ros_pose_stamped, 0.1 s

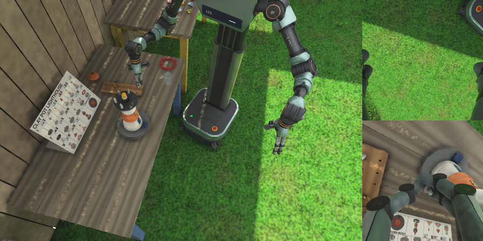R 497 -310 251, 17 11 -98, 61 77 19, 0, tips 0 -7 146, 12 3 146, -12 12 147. L 466 511 339, 1 -1 -100, -83 -56 0, 126, tips 0 79 143, 12 -78 144, -12 -78 144. Base. Camera 1168 414 1444, -42 -26 -87, -54 84 0
right_pose: {position: {x: 0.4973, y: -0.3105, z: 0.2510}, orientation: {x: 0.329, y: 0.939, z: 0.078, w: 0.061}}
right_gripper: {position: 0.0000}
right_thumb: {thumb_x: 0.0000, thumb_y: -0.0074, thumb_z: 0.1456}
right_index: {index_x: 0.0115, index_y: 0.0034, index_z: 0.1457}
right_middle: {middle_x: -0.0115, middle_y: 0.0121, middle_z: 0.1474}
left_pose: {position: {x: 0.4662, y: 0.5109, z: 0.3387}, orientation: {x: 0.883, y: -0.469, z: 0.006, w: 0.004}}
left_gripper: {position: 0.1261}
left_thumb: {thumb_x: 0.0000, thumb_y: 0.0792, thumb_z: 0.1429}
left_index: {index_x: 0.0115, index_y: -0.0780, index_z: 0.1442}
left_middle: {middle_x: -0.0115, middle_y: -0.0779, middle_z: 0.1441}
base: {forward: 0.0000, left: 0.0000, turn_left: 0.000}

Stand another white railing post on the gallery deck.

right_pose: {position: {x: 0.5151, y: -0.2844, z: 0.2952}, orientation: {x: 0.333, y: 0.938, z: 0.078, w: 0.061}}
right_thumb: {thumb_x: 0.0000, thumb_y: -0.0017, thumb_z: 0.1433}
right_index: {index_x: 0.0115, index_y: 0.0024, index_z: 0.1453}
right_middle: {middle_x: -0.0115, middle_y: 0.0054, middle_z: 0.1450}
left_pose: {position: {x: 0.4664, y: 0.5110, z: 0.3386}, orientation: {x: 0.883, y: -0.469, z: 0.006, w: 0.004}}
left_thumb: {thumb_x: 0.0000, thumb_y: 0.0797, thumb_z: 0.1429}
left_index: {index_x: 0.0115, index_y: -0.0776, index_z: 0.1448}
left_middle: {middle_x: -0.0115, middle_y: -0.0775, middle_z: 0.1447}
base: {forward: -0.0001, left: 0.0000, turn_left: 0.000}
